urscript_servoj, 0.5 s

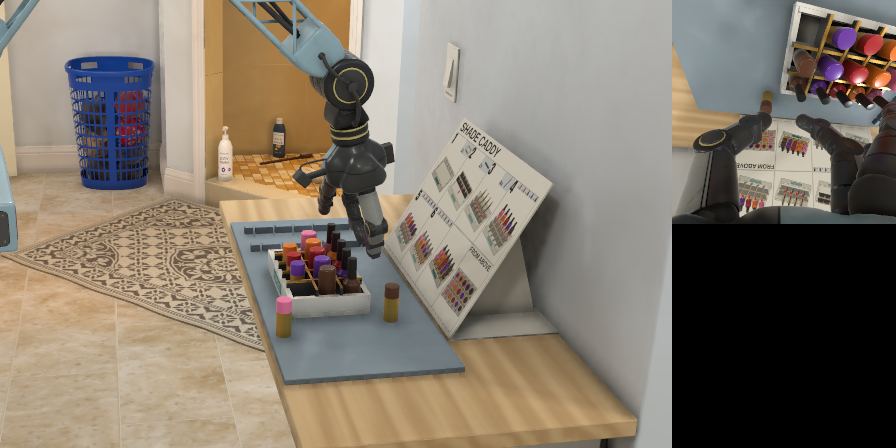R joints 49 36 36 106 -24 34 -90, 714 -221 149, 22 5 -97, 2 100 6, 32, tips 0 -29 176, 30 124 158, 0 26 178, -30 124 158. Torso joints 547. Camera 105 -1649 738, 34 88 -34, 94 -35 4
servoj([0.8549, 0.6359, 0.6307, 1.8559, -0.4228, 0.5927, -1.5696])
rq_move(201)
set_thumb([0.000, -0.029, 0.176])
set_index([0.030, 0.124, 0.158])
set_middle([0.000, 0.026, 0.178])
set_ring([-0.030, 0.124, 0.158])
set_torso([0.547])

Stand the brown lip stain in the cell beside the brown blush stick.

servoj([0.7386, 0.7316, 0.4974, 1.7281, -0.4354, 0.6167, -1.3850])
rq_move(202)
set_thumb([0.000, -0.029, 0.175])
set_index([0.030, 0.124, 0.157])
set_middle([0.000, 0.026, 0.177])
